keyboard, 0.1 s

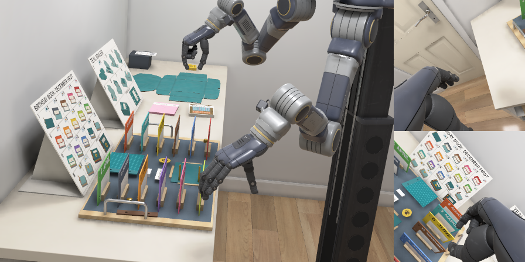R 22 445 1888, 0 100 0, -98 0 -20, 16, tips 15 25 124, 15 68 125, 6 44 75, -10 40 66, -22 39 59. L 113 551 1166, 0 100 0, 98 0 21, 96, tips 15 12 123, 21 -106 124, 4 -106 125, -13 -107 122, -28 -104 102. Base. Camera 763, 2 34 94, 100 -7 0

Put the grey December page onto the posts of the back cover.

B 2 -2 0.2
